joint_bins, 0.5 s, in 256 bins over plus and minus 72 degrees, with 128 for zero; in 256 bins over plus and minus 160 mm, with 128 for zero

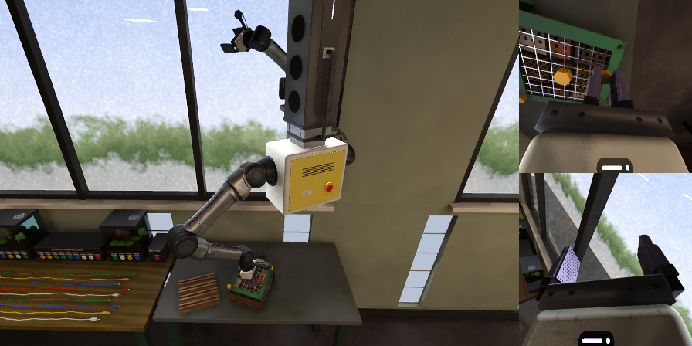R joints 142 -8 -60 60 57 -75 17, 400 175 1212, 90 44 -1, 36 -72 59, 94. L joints -20 63 -72 123 8 -50 -54, -17 267 154, -15 -17 -97, -75 66 0, 17. Torso joints 702. Base. Camera -836 609 1189, 81 -38 -44, -42 -91 0

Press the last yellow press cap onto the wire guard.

128 128 128 128 128 128 128 255 123 120 126 118 118 131 132 0 128 128 128 128
